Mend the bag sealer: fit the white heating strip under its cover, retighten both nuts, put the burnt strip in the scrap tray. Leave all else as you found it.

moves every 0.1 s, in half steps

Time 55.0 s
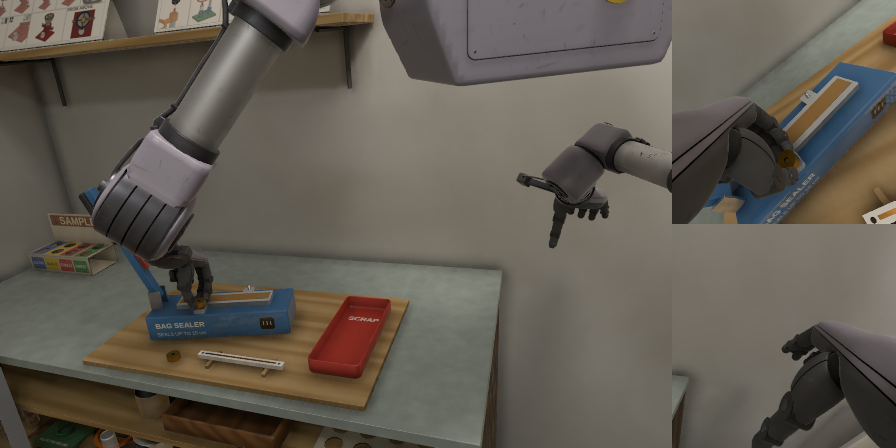C520 R608602490501594534568474569096t515488623i526605624m505606625r484606622l460602603e624552381 L417620478500600499480499402018t514469624i522436625m505437625r489459560l473462555e440543387

L500498503503400500500l500499498
L500498503501404502500m500515494r500499497l500499498
L500498503501400502500
L500500503501394502500
L500500503500390503500t505471488i499516495m500515493r500499499l500499499
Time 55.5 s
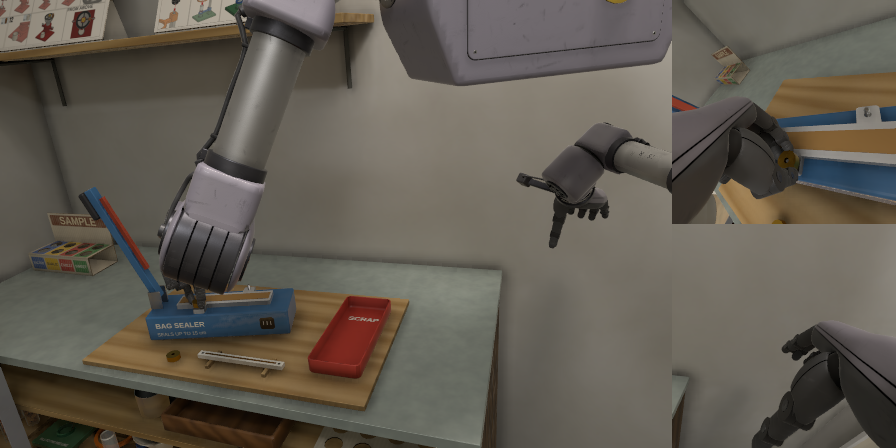C520 R608602490502594534568474569096t515488623i526605624m505606625r484606622l460602603e623552381 L418620478501600500563500422018t514470624i522436625m505437625r488458557l473461552e458554383

L498498504500390503500
L497498502498390501500
L497500502498390501500
L497498502498390501500
L497498502498390501500
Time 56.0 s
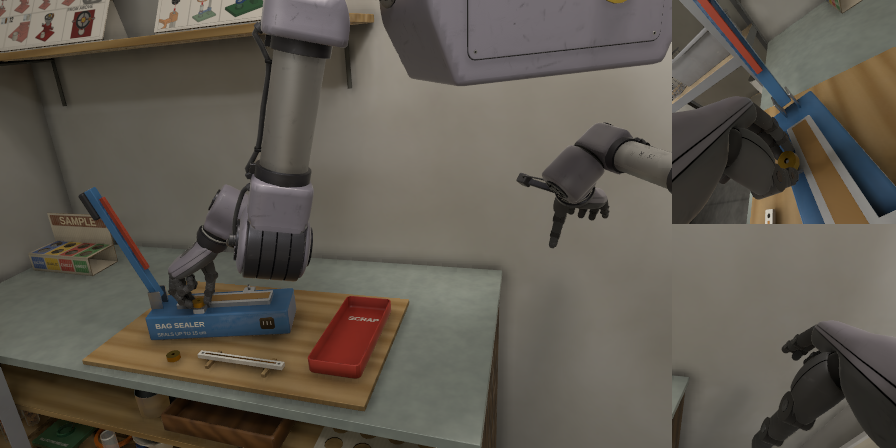C520 R608602490502594534568474569096t515488623i526605624m505606625r484606622l460602603e623552381 L417620478500600501600500506018t514470624i522437625m505437625r488458556l472461552e473562401

L497498502497388500500
L497498502497390500500
L498498501497390500500
L498498501499388498500
L497498500499388498500
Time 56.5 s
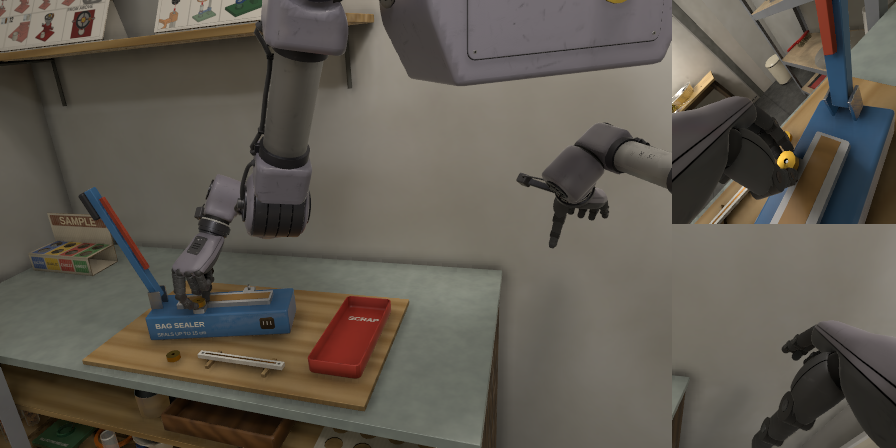C520 R608602490502594534568474569096t515488623i526605624m505606625r484606622l460602603e623552381 L417620478499600501551499586018t513470624i522437625m505437625r488458556l472461552e472557428

L497498500499392498500
L497498500498402497500
L498498501498422497500
L498496501499450498500
hold
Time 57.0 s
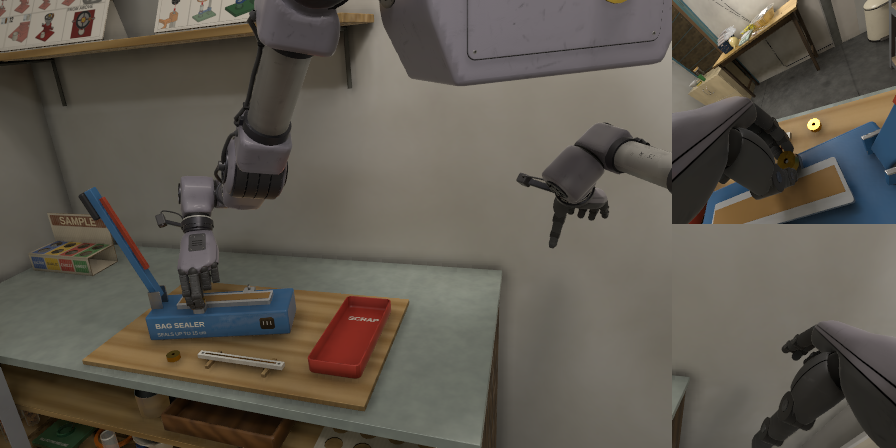C520 R608602490501594534568474569096t515488623i526605624m505606625r484606622l460602603e624552381 L417620478499600500487500599018t513470624i522437625m505437625r488458556l472461552e463546444

L498498501500494497500
Lt507470488r500499499l500499499
hold
hold
L498498501500506500500t503484496i499508498m500508497
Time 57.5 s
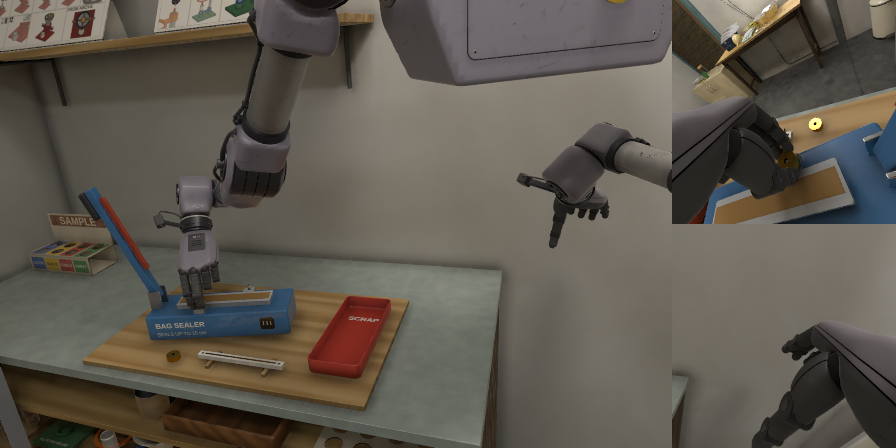C520 R608602490502594534568474569096t515488623i526605624m505606625r484606622l460602603e624552381 L417620478500600500486500599018t514470624i522437625m505437625r488457555l472460551e462546445

L498498501500514500500t499500500i500501500m500500501r500501501l500501501
L498498501500532500500t499500500i500499500m500499500
L498500501502552499500t500500499
L501500502502580499500t500500499m500500499
L501500502500602500500t500501499i500500499m500500499
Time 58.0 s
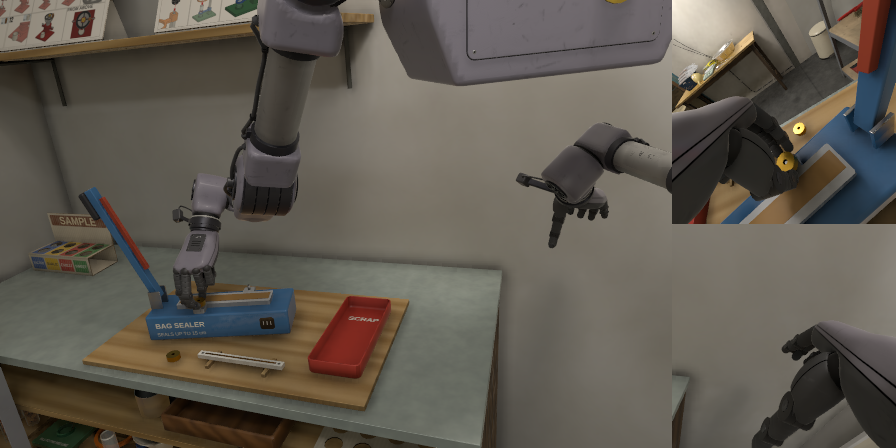C520 R608602491501594534568474569096t515488623i526605624m505606625r484606622l460602603e623552381 L416619479500600501532499595023t513472624i522435626m505434626r488458556l472461552e467552438

L504502499500612500500t500505500i500496500m500497499
L503502500500614500500t501505501i501494500m500494500r500501504l500501503
L502500499500614500500m500495500r500502506l500502505
L502502499500616500500i500498500m500499500r500502506l500502505
L500502497501618502500t501500500r500501505l500501504
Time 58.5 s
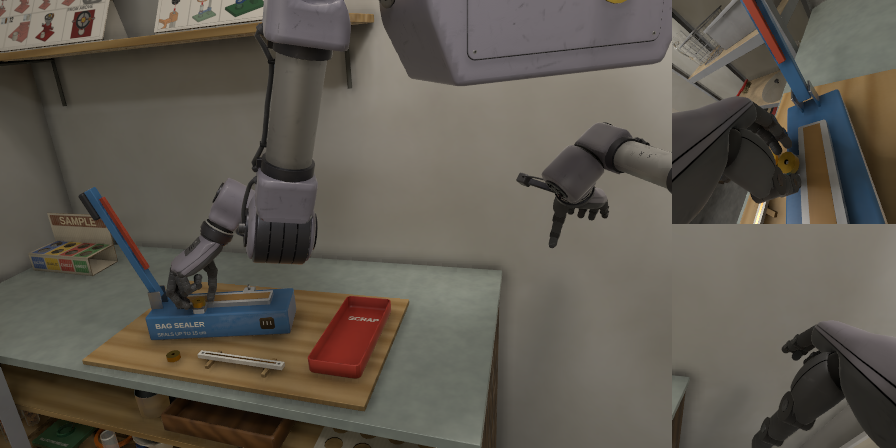C520 R608602490501594534568474569096t515488623i526605624m505606625r484606622l460602603e624552381 L417619479500600499597500523033t514477624i523429625m505429625r489460563l473463557e474562413

L502502499503616500500r500500504l500500503
L502500499502614499500
L500500497502614499500
L500500497502616499500
L500502497502616499500
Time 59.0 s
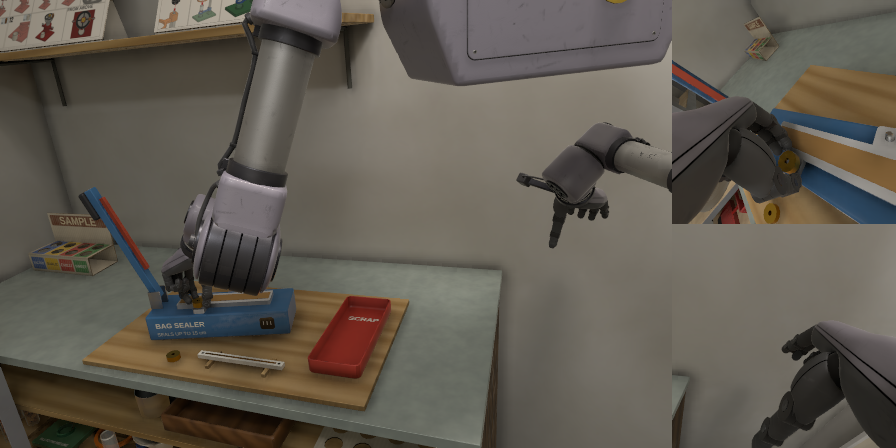C520 R608602490501594534568474569096t515488623i526605624m505606625r484606622l460602603e624552381 L418619478499600499570500429032t515477624i523429625m505430625r489460566l473462559e465558387

L499500498502610499500
L497500500502602496500
L497500500502600496500
L497500500500596497500
L497500500498598497500
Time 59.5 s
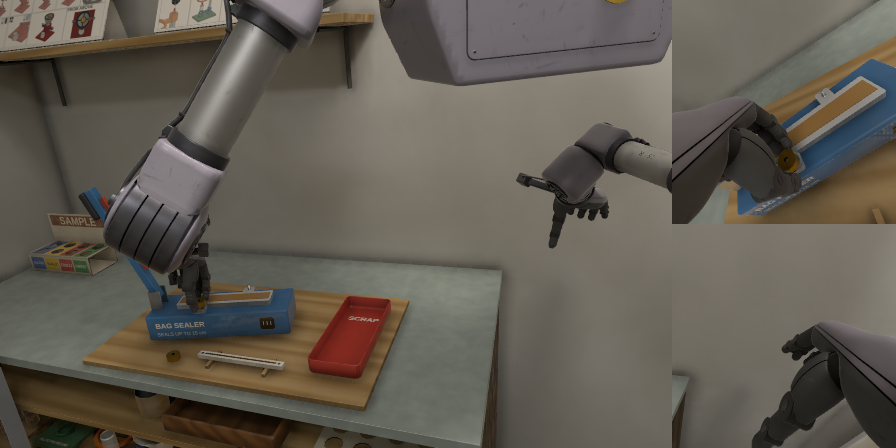C520 R608602490501594534568474569096t515488623i526605624m505606625r484606622l460602603e624552381 L417620478498600500488499401032t515477624i523429625m505430625r489460566l473462559e445546383

L498498501498600497500
L498496501499606496500
L498496501501610494500
L500496503501608494500
L502496503499592496500
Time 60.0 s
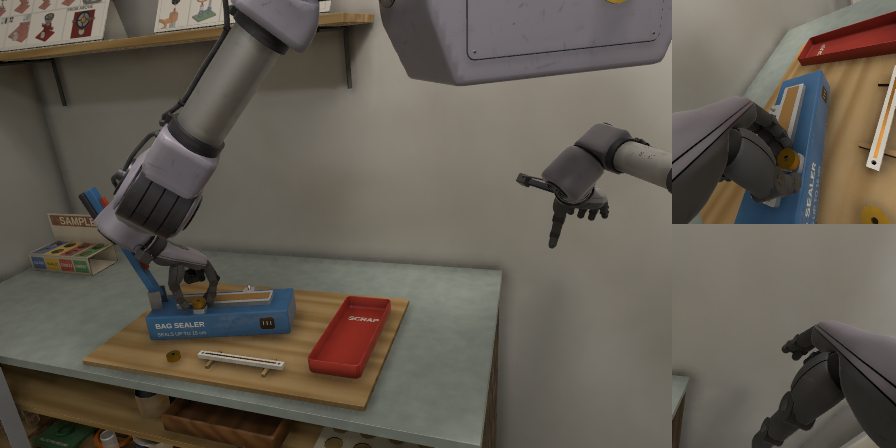C520 R608602491502594534568474569096t515488623i526605624m505606625r484606622l460602603e623552381 L417620478499600501413499450032t515477624i523429625m505430625r489460566l473462559e439543405

L504496502498562497500
L502498499498532497500
hold
L500498500497502500500
hold
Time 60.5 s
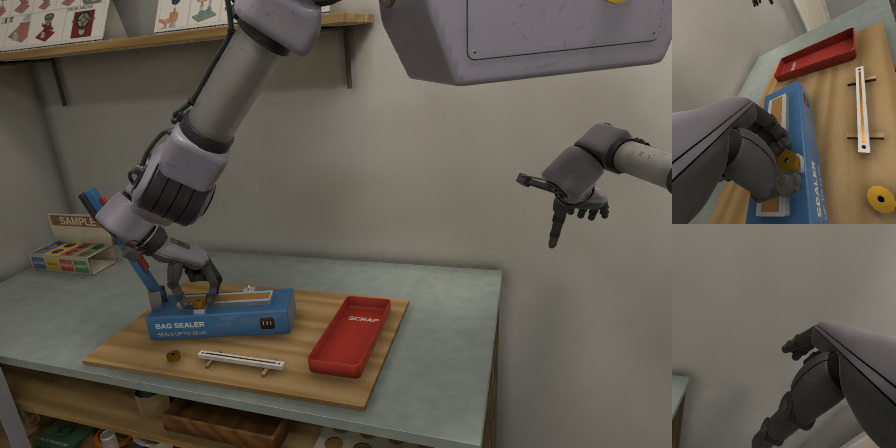C520 R608602490502594534568474569096t515488623i526605624m505606625r484606622l460602603e623552381 L417619478500600500405500469032t515477624i523429625m505430625r489460566l473462559e440543416

hold
L500500500t500498500i500502500m500502500
L499502498500498500500t500495500i499505500m500505500
L500502500500496500500i499505500
L500500500500494500500t500496500i499506500m500505500
L500498500500490500500t500496500i499506500m500505500
